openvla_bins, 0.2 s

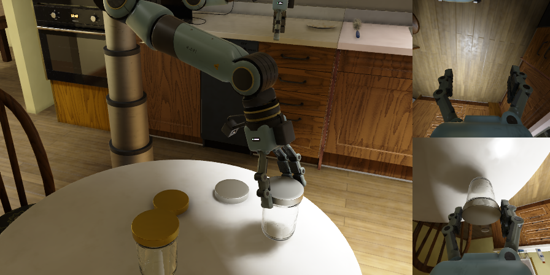R 141 105 733, 26 94 23, 68 -35 65, 76. L 258 -367 1419, -1 88 47, 22 -46 86, 104. Camera 527, 1 -88 -47

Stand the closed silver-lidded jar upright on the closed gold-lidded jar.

128 127 128 128 128 128 146 128 128 128 128 128 128 255
